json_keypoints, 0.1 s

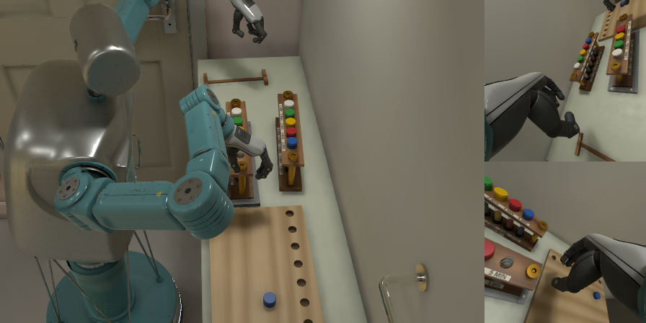R 457 -106 151, 0 0 -100, 96 -26 0, 37, tips 15 21 124, 21 73 126, 4 73 125. L 498 355 210, 0 0 -100, -76 65 0, 19, tips 17 -23 106, 17 -71 107, 6 -43 75. Base. Camera 367 -965 1066, 6 70 -72, 100 -8 0
{"right": {"points": [456.7, -106.2, 271.0, 429.1, -98.1, 151.1, 484.3, -113.2, 151.0], "thumb": [15.1, 20.8, 124.4], "index": [21.0, 73.0, 125.6], "middle": [4.3, 72.9, 125.1]}, "left": {"points": [498.8, 354.6, 330.1, 483.8, 367.3, 210.2, 513.2, 342.0, 210.1], "thumb": [17.5, -23.2, 105.9], "index": [16.9, -70.6, 107.2], "middle": [6.5, -43.5, 74.5]}, "base": [0.0, 0.0, 0.000]}

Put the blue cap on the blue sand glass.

{"right": {"points": [460.5, -157.8, 266.0, 433.8, -147.9, 146.0, 487.1, -168.6, 146.1], "thumb": [15.2, 20.5, 124.4], "index": [21.1, 73.1, 125.6], "middle": [4.3, 72.5, 125.1]}, "left": {"points": [498.7, 354.3, 330.6, 483.8, 367.0, 210.7, 513.0, 341.9, 210.5], "thumb": [18.1, -23.2, 105.9], "index": [17.0, -70.7, 107.2], "middle": [6.5, -43.5, 74.6]}}
